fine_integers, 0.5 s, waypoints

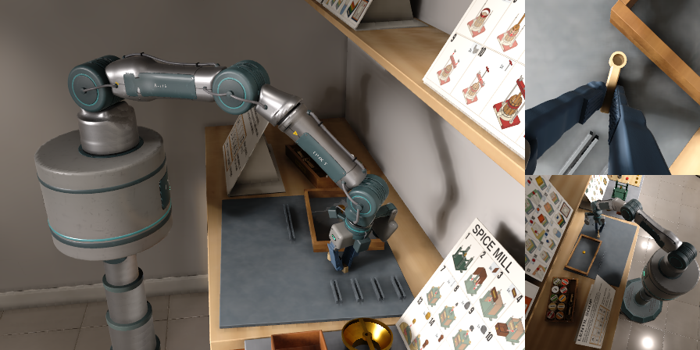R 621 -278 27, -12 32 -94, 94 33 0, 10. Base. Camera 329 -1423 847, 7 90 -43, 99 -10 -4
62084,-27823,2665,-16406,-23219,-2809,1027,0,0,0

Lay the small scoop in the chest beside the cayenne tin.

62360,-24630,9928,-16647,-23340,-2733,40,-1,-9,-1
